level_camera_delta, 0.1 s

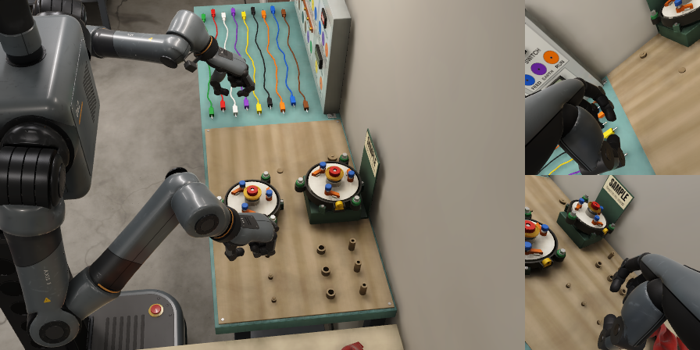R -13 1008 718, 0 100 0, 92 0 39, 19, tips 17 22 107, 26 71 109, 6 44 75, -13 40 67. L -67 1032 1222, 0 100 0, -99 0 -11, 9, tips 17 -28 108, 25 -64 109, 6 -44 75, -13 -40 66. Base. Camera 1148, 1 74 67, 100 -1 0

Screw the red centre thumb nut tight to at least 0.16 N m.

done
